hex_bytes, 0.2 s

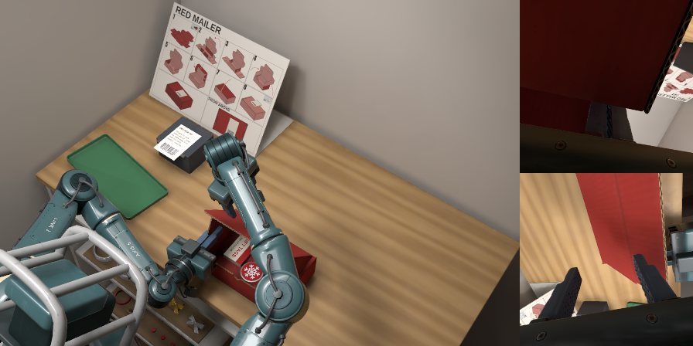R -25 1099 848, 16 97 19, -59 25 -77, 64. L -88 1257 876, 55 5 83, -83 4 55, 2. Base. Camera 2141, 1 76 64, 100 -1 0

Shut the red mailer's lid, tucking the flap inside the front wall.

7E08038047F980B7E86BC800800800800800800F72800800800
